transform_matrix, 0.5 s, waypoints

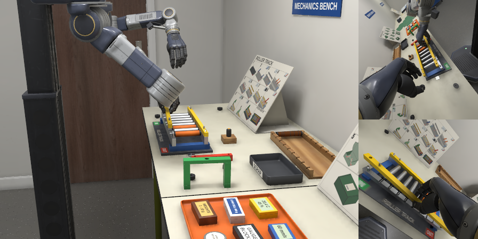R 337 24 114, 0 -1 -100, 99 12 0, 9, tips 16 35 124, 21 60 125, 4 58 125, -12 55 122, -28 56 109. L 401 301 248, 0 0 -100, -9 100 0, 26, tips 15 -26 125, 21 -67 126, 4 -67 125, -13 -68 122, -27 -69 109. Base. Camera 169 -1487 511, 14 95 -28, 99 -15 -2
right matrix: -0.117 0.993 -0.001 0.337 0.993 0.117 -0.006 0.024 -0.006 -0.002 -1.000 0.114; gripper: 0.009; thumb: 0.016 0.035 0.124; index: 0.021 0.060 0.125; middle: 0.004 0.058 0.125; ring: -0.012 0.055 0.122; little: -0.028 0.056 0.109
left matrix: -0.996 -0.093 0.000 0.401 -0.093 0.996 -0.004 0.301 0.000 -0.004 -1.000 0.248; gripper: 0.026; thumb: 0.015 -0.026 0.125; index: 0.021 -0.067 0.126; middle: 0.004 -0.067 0.125; ring: -0.013 -0.068 0.122; little: -0.027 -0.069 0.109
base: 0.000 0.000 0.000

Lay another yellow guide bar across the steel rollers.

right matrix: -0.167 0.986 0.006 0.337 0.986 0.167 -0.008 0.022 -0.009 0.005 -1.000 0.106; gripper: 0.000; thumb: 0.015 0.052 0.118; index: 0.021 0.051 0.122; middle: 0.004 0.053 0.123; ring: -0.012 0.053 0.121; little: -0.028 0.057 0.109
left matrix: -0.996 -0.093 0.000 0.401 -0.093 0.996 -0.002 0.301 0.000 -0.002 -1.000 0.249
